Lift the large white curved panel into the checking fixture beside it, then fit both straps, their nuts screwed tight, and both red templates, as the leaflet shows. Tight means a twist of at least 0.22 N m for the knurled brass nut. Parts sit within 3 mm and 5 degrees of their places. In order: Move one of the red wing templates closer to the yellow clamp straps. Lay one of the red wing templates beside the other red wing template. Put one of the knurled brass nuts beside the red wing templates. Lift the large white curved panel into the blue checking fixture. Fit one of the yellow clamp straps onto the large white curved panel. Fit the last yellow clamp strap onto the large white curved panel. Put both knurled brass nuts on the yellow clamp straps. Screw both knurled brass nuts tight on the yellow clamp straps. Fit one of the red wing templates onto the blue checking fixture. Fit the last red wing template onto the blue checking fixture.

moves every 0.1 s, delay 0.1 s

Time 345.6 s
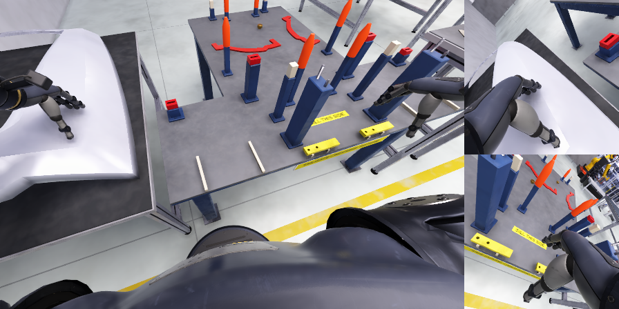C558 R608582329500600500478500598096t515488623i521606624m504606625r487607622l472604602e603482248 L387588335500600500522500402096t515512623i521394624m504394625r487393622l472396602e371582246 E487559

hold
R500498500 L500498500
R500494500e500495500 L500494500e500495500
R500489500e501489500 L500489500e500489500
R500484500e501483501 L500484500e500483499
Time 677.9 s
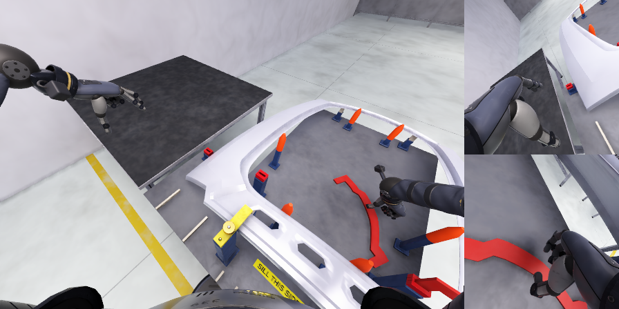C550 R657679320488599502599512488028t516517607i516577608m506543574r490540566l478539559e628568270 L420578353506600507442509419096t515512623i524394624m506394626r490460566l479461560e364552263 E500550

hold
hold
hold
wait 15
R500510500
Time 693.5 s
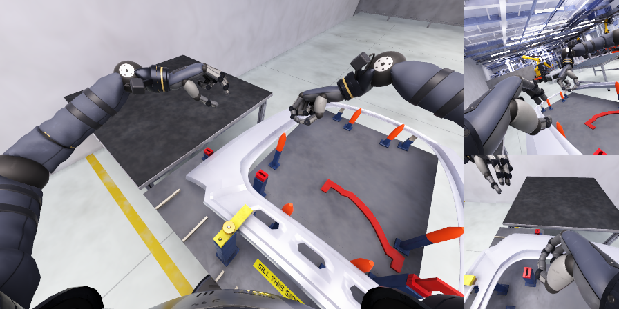C550 R543582350457581460438505578000t518541606i519550607m507545563r489543556l478542551e620546285 L491564357571570495434565463030t515476624i524431625m506430625r490460566l479461560e390571297 E500550

R453498512506485513500
R453498513505485512500e469514530 L499500500500500499500
R452497512505485512500e463513532
R452497512506484512500e458518531
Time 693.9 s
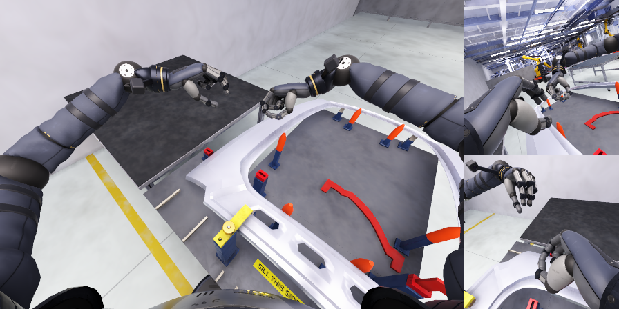C550 R522580356453576456422487561000t518541606i519550607m507545563r489543556l478542551e606552300 L491564357572570495434565463030t515476624i524431625m506430625r490460566l479461560e390571296 E500550

R452498512506484512500e452524529 L500499500
R453498512506485512500e447525526
R467499508504490508500e459519517
R486500503501496503500
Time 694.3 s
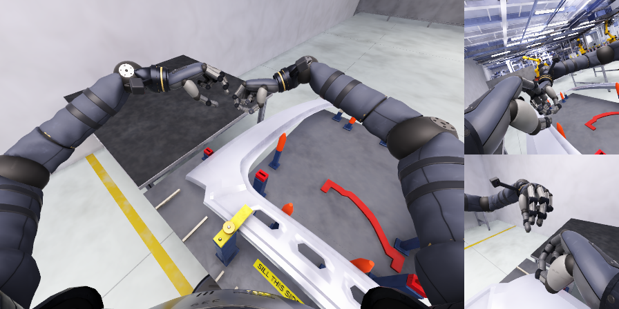C550 R502579361451572451414468539000t518541606i519550607m507545563r489543556l478542551e585562310 L491564357572569496434566463030t515476624i524431625m506430625r490460566l479461560e390571296 E500550

hold
hold
hold
hold
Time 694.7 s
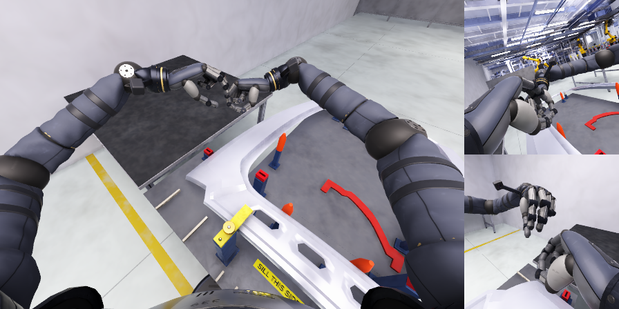C550 R500579362451571450414467538000t518541606i519550607m507545563r489543556l478542551e584562311 L491564357572570496434565463030t515476624i524431625m506430625r490460566l479461560e390571297 E500550

hold
R499501501 L498501500
L499500500
hold
